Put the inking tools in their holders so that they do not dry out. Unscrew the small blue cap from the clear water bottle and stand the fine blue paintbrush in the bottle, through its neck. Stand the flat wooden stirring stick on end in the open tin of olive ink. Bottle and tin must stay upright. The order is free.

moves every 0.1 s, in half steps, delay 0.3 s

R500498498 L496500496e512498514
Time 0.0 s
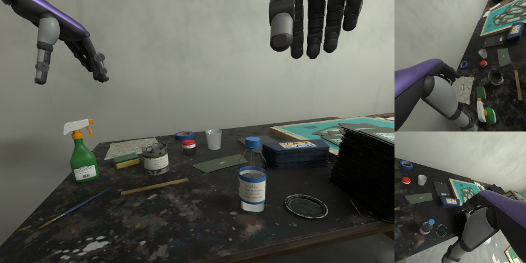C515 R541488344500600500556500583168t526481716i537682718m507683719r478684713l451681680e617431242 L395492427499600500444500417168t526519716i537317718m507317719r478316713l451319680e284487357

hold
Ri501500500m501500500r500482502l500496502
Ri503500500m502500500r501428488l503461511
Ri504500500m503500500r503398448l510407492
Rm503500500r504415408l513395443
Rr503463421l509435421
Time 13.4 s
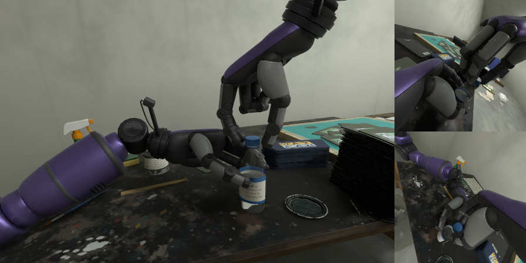C515 R529536366501600498429502570048t526545718i541619719m511619720r483570616l463569604e618460245 L528560367566537435430500429055t526459717i536378719m507377719r478382712l452378691e361572320

R500496496502548500500
R500498496500550498500
R498498498500550498500
R496498498500552498500
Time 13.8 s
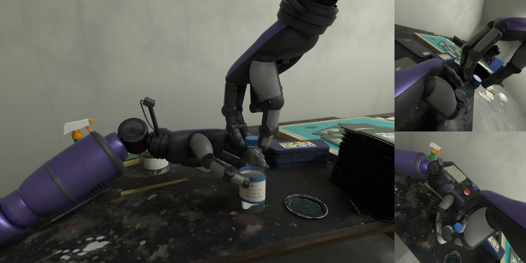C515 R528535366500600500460500592048t526545718i541619719m511619720r483570616l463569604e620452241 L528560367566537435430500428055t526459717i536378719m507377719r478382712l452378691e361572321

R496500498498556496500e465494547 Lt502477495m500507498
R498500498498562496500
R496498498498566496500
R496500498496574496500e431498580
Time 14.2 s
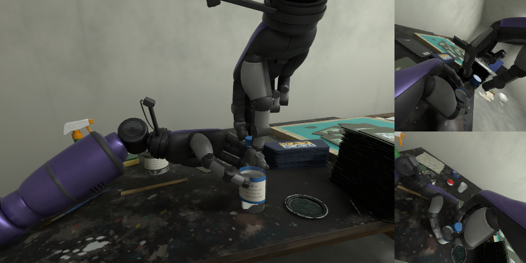C515 R529535366498600501501499600048t526545718i541619719m511619720r483570616l463569604e618449244 L528560367566537435430500428055t526459717i536378719m507377719r478382712l452378691e361572321

R498500500496584494500
R496498500494590494500e397504599
R496498498494590494500
R498496498494562494500
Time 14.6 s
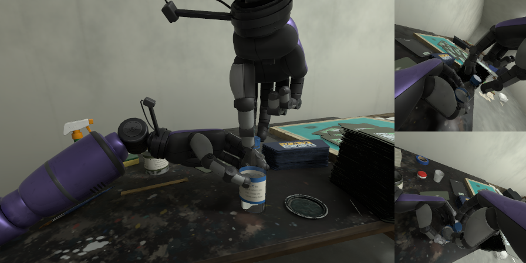C515 R529535366497600502554500584048t526545718i541619719m511619720r483570616l463569604e609448256 L528560367566538435430500428055t527459717i536378719m507378719r478382712l452378691e361572320

R498496498494524494500
hold
hold
hold
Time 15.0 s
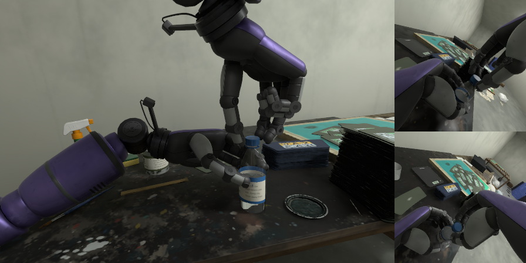C515 R529535366498600501591501543048t526545718i541619719m511619720r483570616l463569604e591450272 L528560367566537435430500428055t527459717i536378719m507378719r478382712l452378691e361572320

Rt500503500i500498500m500497500
Rt500506500i500496500m500494500
Ri500496500
Rt500505500i500496500m500494500
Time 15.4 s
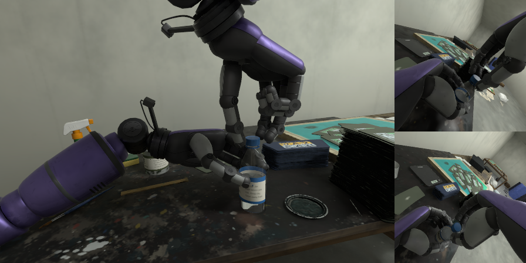C515 R529534366500600500590500543048t526545718i541619719m511619720r483570616l463569604e589449273 L528560367566538435430500428055t527459717i536378719m507378719r478382712l452378691e361572320

Rt500505500i500496500m500494500
Rt500505500i500496500m500494500
Rt500500499i500496500m500494500
Ri500496500m500494499
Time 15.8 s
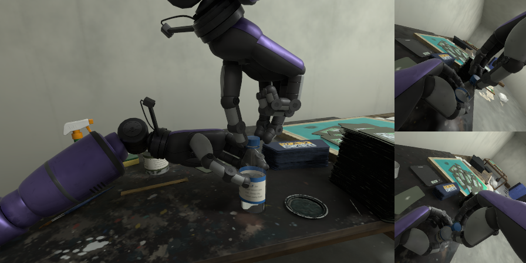C515 R529534366500600500590500543035t526552718i541614719m511611720r483570616l463569604e589449273 L528560367566538435430500428055t527459717i536378719m507378719r478382712l452378691e361572320

Rt500499500i500495500m500498499
Rt500499500i500495500
Ri500495500
Rt500502500i500499500m500499500
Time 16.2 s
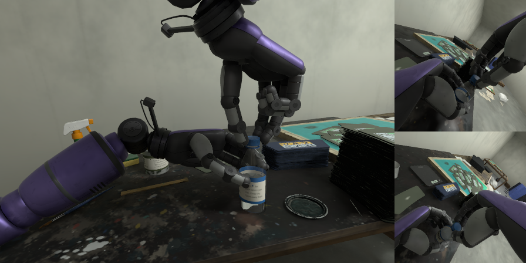C515 R529534366500600500590500543028t526552717i541608719m511605720r483570616l463569604e589449273 L528560367566538435430500428056t527459717i536378719m507378719r478382712l452378691e361572320

Rt501509499i499498499m499497499r500500497l501500497
Rt501511498i499497499m499496499r500500495l501501495
Rt501510497i499496498m500496498r500500495
Rt500510497i499495498m500495498r500500495l501501496
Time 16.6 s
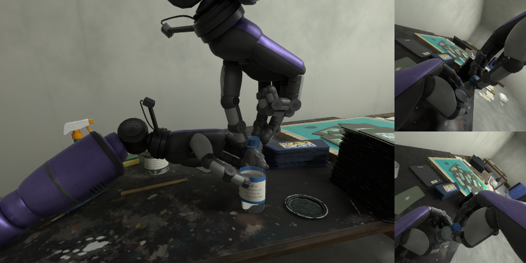C515 R529534366500600500590500543027t526552718i542605720m511605719r483570616l463569604e589449273 L528560367566538435430500428056t527459717i536378719m507378719r478382712l452378691e361572320

Rt500510498i499493498m500494498r500501495l501501496
Rr500501495l501501496
Rr500501495l500501496
R498498498500496500500r500501495l500501496
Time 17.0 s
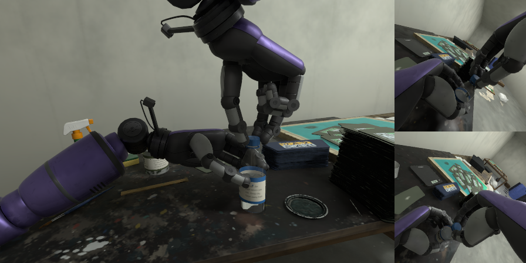C515 R529535366500600500590500543024t526554717i541606719m511604719r483570609l463570598e589449273 L528560367566537435430500428056t527459717i536378719m507378719r478382712l452378691e361572320

R498498498500466500500e533498475
R498498498500426500500r499501496l500501496
R500498498500408502500t501513497r499502497e593498419
R500498498502408504500t501514496i499493498m500494498r499502497l500501497
